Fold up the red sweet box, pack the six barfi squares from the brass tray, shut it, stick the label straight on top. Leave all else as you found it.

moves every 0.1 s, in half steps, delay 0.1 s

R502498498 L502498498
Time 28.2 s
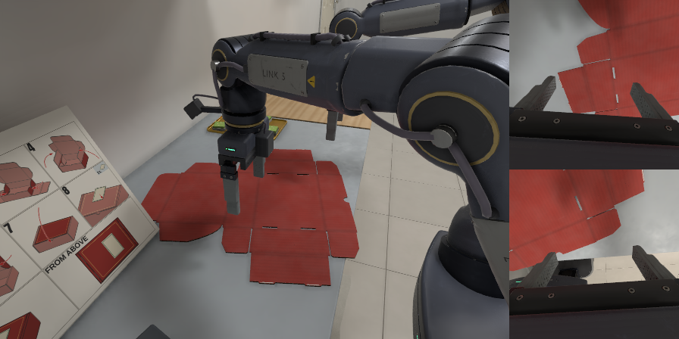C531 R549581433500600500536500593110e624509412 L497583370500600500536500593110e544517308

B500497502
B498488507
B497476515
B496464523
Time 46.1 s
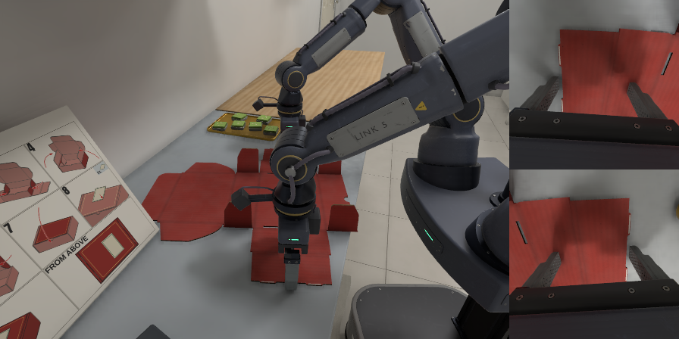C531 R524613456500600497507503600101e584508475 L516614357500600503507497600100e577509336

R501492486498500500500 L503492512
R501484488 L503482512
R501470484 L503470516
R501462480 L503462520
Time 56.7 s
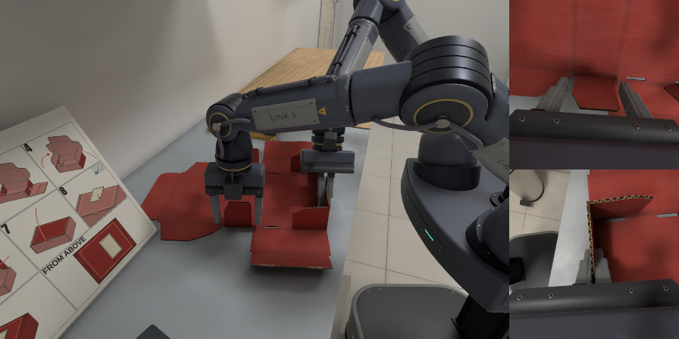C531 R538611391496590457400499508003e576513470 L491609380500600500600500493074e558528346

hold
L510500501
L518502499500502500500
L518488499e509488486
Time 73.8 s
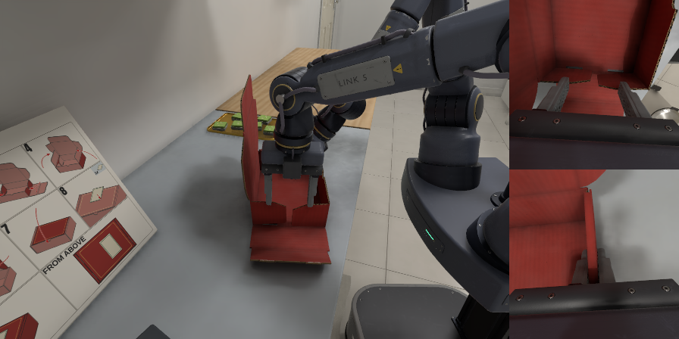C531 R518610437437578504508501600010e595499446 L517598381499600501600501491072e576510338

R496520500
hold
hold
hold
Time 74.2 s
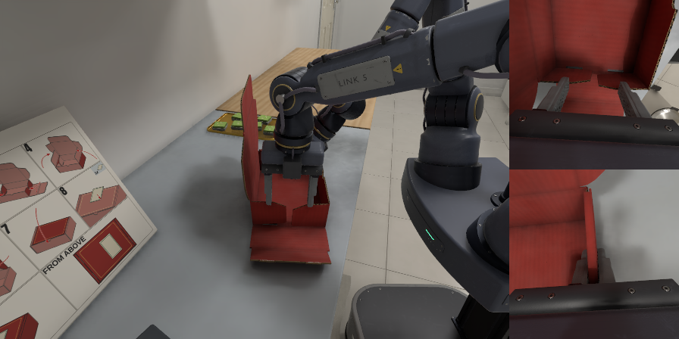C531 R518610436438578504508501600010e595499446 L517598381499600501600501491072e576510338

L506484494500496498460
L511448489500490498460
L515440473502468502460
L520464457504446504460
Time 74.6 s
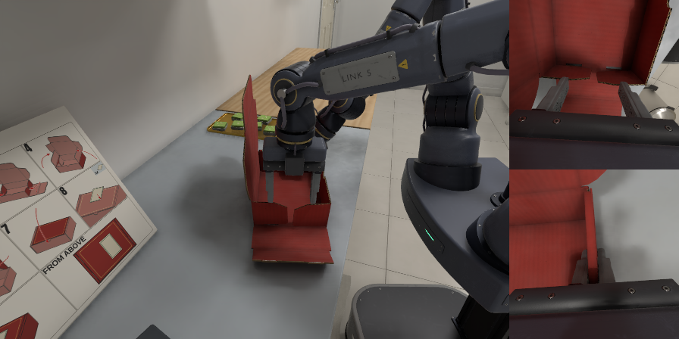C531 R518611436438578504506500600010e595499445 L519592380500600501600500497058e581507336

L507492440504432504469
L489506435504432502500
L479516433504432502500
L475518433504430504500
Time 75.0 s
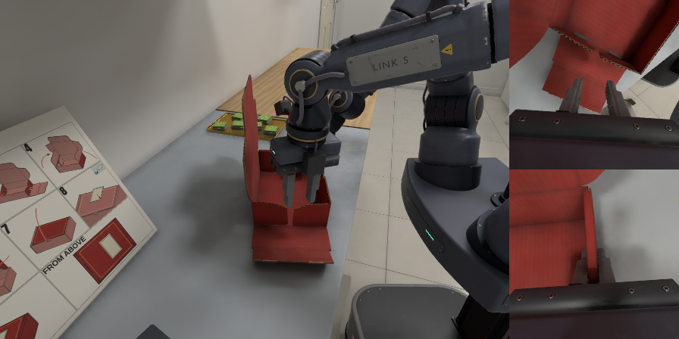C531 R519611436438578503507501600010e595499446 L520590367496600503591502542023e587504332

L475518435504432504500
L475518435504432504500
L475518435506432504500
L477522435504430504500
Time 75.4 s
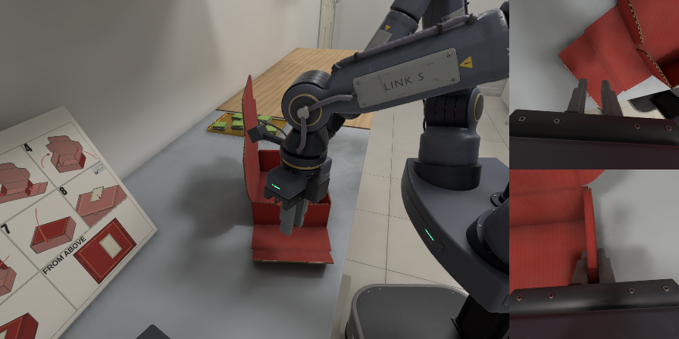C531 R519611436438578503507501600010e595499446 L515594354492600503559502580020e587504330

L483534443504432504500
L488548455504436504500
L495560472504454502500
L499564488502470502500
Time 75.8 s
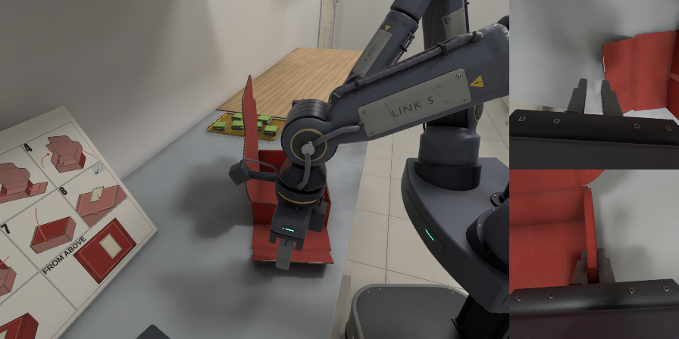C531 R519611436438578503507501600010e595499446 L511602342488599501516500599020e585506330

L500542498
hold
hold
hold
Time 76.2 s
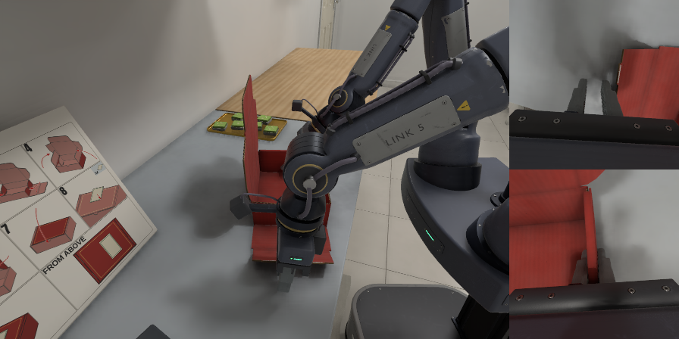C531 R519611436438578503507501600010e595499446 L511609341487599501508500600020e583507330

L500500502
hold
L498502502
L498502504
L498502502
hold
